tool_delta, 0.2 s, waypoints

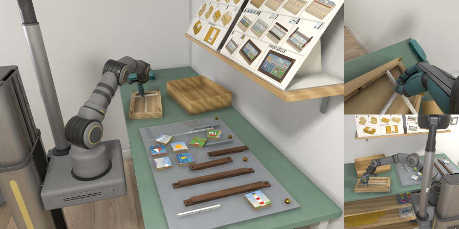R -188 582 1403, 7 100 3, -28 -1 96, 1, tips 13 32 104, 18 48 104, 3 44 105. Base. Camera 631, -1 45 89, 100 3 0

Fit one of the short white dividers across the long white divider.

R500500503500501497499t500506498i500497499m500497499 B500500500
